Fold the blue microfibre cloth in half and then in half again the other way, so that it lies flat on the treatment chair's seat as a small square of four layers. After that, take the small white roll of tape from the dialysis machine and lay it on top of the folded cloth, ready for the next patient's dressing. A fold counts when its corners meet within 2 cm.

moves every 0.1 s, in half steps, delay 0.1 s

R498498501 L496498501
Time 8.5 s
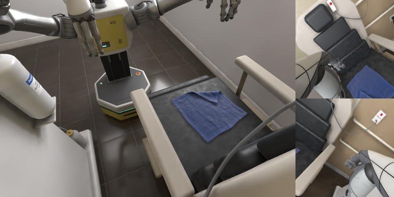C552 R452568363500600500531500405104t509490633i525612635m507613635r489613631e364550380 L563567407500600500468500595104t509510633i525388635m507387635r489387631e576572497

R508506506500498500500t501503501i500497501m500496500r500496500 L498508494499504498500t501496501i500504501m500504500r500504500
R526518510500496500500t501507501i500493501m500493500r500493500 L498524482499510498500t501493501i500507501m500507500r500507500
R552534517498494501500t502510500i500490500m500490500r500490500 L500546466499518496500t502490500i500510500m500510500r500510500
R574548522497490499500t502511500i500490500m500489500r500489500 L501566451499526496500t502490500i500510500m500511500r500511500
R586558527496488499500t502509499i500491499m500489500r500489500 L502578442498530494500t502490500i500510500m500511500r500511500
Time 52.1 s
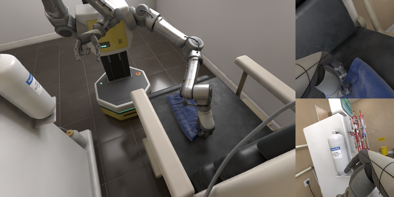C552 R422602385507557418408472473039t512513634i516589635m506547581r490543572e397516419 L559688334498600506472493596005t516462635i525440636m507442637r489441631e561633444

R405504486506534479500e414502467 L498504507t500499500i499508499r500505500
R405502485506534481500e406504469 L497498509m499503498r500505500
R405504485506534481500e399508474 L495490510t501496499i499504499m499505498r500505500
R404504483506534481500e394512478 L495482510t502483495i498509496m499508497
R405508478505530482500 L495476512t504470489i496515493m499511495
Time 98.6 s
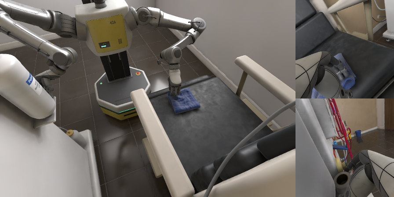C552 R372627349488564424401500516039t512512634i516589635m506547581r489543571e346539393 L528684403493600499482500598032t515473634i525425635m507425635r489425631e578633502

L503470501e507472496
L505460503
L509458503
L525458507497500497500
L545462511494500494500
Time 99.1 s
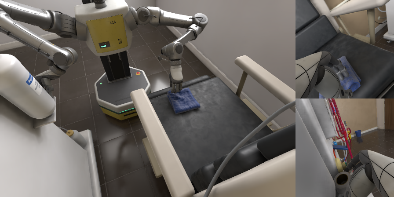C552 R372627349488564424401500516039t512512634i516589635m506547581r489543571e346539393 L533674403495600497482502598032t515473634i525425635m507425635r489425631e580623503

L559470513491500490500
L563478513491500490500
L554486512493500492500
L539490509496500493500
L518494505
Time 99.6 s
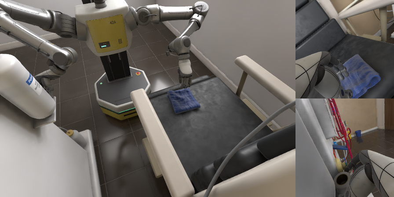C552 R372627349488564424401500516039t512512634i516589635m506547581r489543571e346539393 L546670406501600491483509598032t515473634i525425635m507425635r489425631e581611514

hold
hold
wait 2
L483502499501500502500
L463506497504500505500
L441512494507500508500
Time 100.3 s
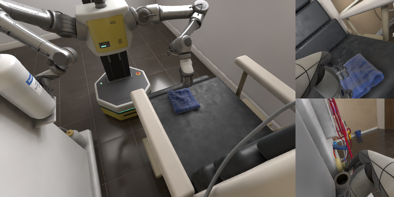C552 R372627349488564424401500516039t512512634i516589635m506547581r489543571e346539393 L544670405501600492482508598032t515473634i525425635m507425635r489425631e581613513

L426514492509500510500
L426520492509500508500
L437524493506500506500
L463530497504500505500
L489534499
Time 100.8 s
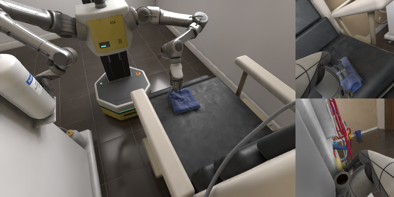C552 R372627349488564424401500516039t512512634i516589635m506547581r489543571e346539393 L528676404494600498482501598032t515473634i525425635m507425635r489425631e580628501

L504530501
L507526502e497508505
L506520500
L506516500
L504510501
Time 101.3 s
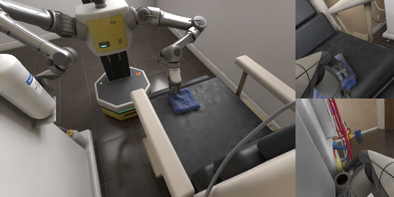C552 R372627349488564424401500516039t512512634i516589635m506547581r489543571e346539393 L529683404493600499482500598032t515473634i525425635m507425635r489425631e579631503

L503500501
L501482502
L503464501
L509450501
L524446503497500499500
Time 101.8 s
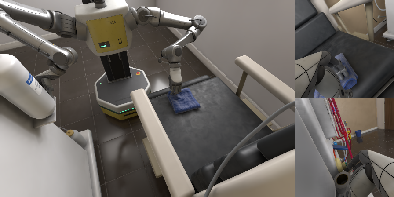C552 R372627349488564424401500516039t512512634i516589635m506547581r489543571e346539393 L530678404493600499482500598032t515473634i525425635m507425635r489425631e580626503

L552450504494500496500
L578458506493500492500
L590464507493500490500
L588470507491500490500
L571476504494500494500
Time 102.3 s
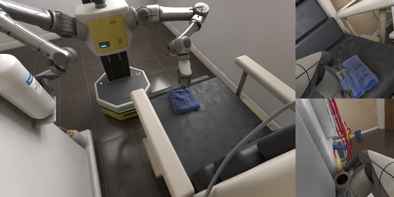C552 R372627349488564424401500516039t512512634i516589635m506547581r489543571e346539393 L547669404499600493482506598032t515473634i525425635m507425635r489425631e581607514

L547484504496500495500
L524490503
hold
hold
hold
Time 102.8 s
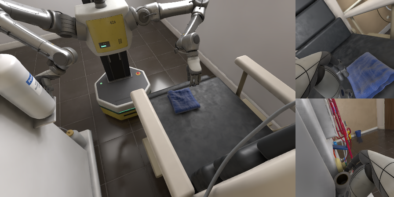C552 R372627349488564424401500516039t512512634i516589635m506547581r489543571e346539393 L556666405502600491483509598032t515473634i525425635m507425635r489425631e580602517

Rt500502500i500497500 L508486491
Rt501505500i500493500 L522472482503500501500
Rt502508500i500490500 L539454479506502500500
Rt502509500i500489500 L552440479508502499500
Rt501508500i500490500 L556428492506502500500
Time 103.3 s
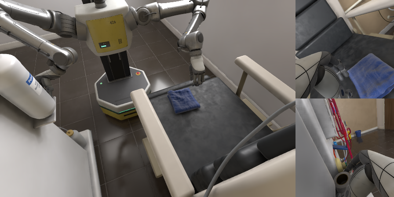C552 R372627349488564424401500516030t513518634i516582636m507547581r489543571e346539393 L562659401501600494483506598032t515473634i525425635m507425635r489425631e580597515

Rt499498500i500498500 L557422507507502502500
Rt500503499i501493498m500500498r500501498 L558420523504502501500
Rt500509498i502488497m500500496r500500497 L553422533504502501500
Rt500513498i501487497 L550424543
R499498504t501516498i501487498m500500497r500500497 L547426548
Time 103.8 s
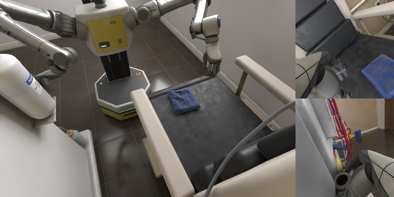C552 R372627349487564424401500516028t513519634i517578635m507547578r489543569e346539393 L577640406500600499485501599032t515473634i525425635m507425635r489425631e575579521

R501492516t501515498i501487498m500500497r500500497 L544430551502500499500
R504484532t501515498m500500497r500500497 L537438549
R508474550t501514498i502486497m500500497r500501497 L527454539
R513468561t500514498m500500497r500501497 L519468527
R512472557t500514498m500500497r500501497 L509484514
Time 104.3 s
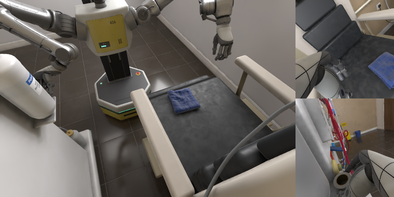C552 R373623357488564424401500516026t514520634i517578635m507547573r489544565e346536395 L587625417500600499485501599032t515473634i525425635m507425635r489425631e567565529

R510478543t501514497i501486497m500500497r500501497 L502492506
R504488524t501514497m500500497
R501496508t501514497m500501497r500501498
Rt500514498r500501499
Rt500514498r500501499
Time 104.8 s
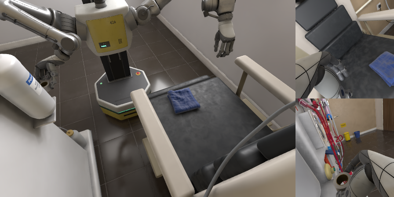C552 R375620364488564424401500516026t514520634i517577635m507548568r489546561e347534397 L588624418500600500485500599032t515473634i525425635m507425635r489425631e567564529

Rt500514498
Rt501514498
Rt501514498
R496500501t500514498
Rt500514497
Rt500514497
Rt500514497
Rt500514498
R509496501500496500500t500514498e513492502
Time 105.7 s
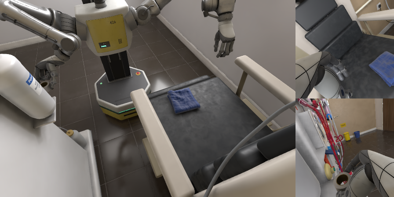C552 R375620364488564424401500516027t514520634i517577635m507548568r489546560e347534397 L588624418500600500485500599032t515473634i525425635m507425635r489425631e567564529

R528494503500490500500t500514498e528488502
R554488506500482500500t500514498e542484501
R580484506500472500500t500514498e553482502
R594480505500466500500t500514498e560480504
R601482505500464500500t500514498e561480506
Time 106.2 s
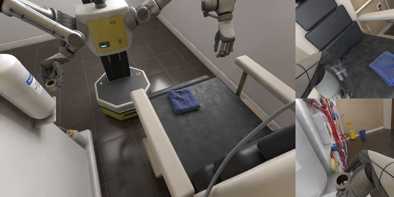C552 R389617365499564423400500501027t514520634i517577635m507548568r489546560e359530398 L588624418500600500485500599032t515473634i525425635m507425635r489425631e567564529

R603482507499462498500t500514498e559482508
R605486506499462498500t500514497e557486507
R606488508499462498500t500514497e554490506
R606490508500460500500t500514497e551492507 L498498501
R606492508500460500500t500514498e548494505
